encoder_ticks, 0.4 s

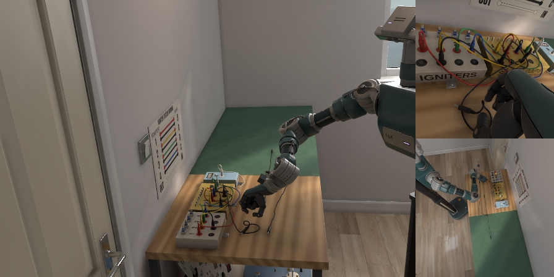R joints 46 45 -69 108 18 -95 129, 544 -202 59, 28 13 -95, 41 -91 0, 10, tips 18 29 106, 18 65 108, 6 43 74, -10 40 66, -21 39 59. Torso joints 796. Base. Camera 1065 1003 851, -29 -89 -34, -94 33 -8
2572,2565,1260,3276,2252,964,3513,10,18,29,106,18,65,108,6,43,74,-10,40,66,-21,39,59,796,0,0,2048

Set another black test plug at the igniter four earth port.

2609,2472,1231,3105,2310,945,3428,10,18,29,106,18,65,108,6,43,74,-10,41,66,-21,39,60,796,0,0,2048
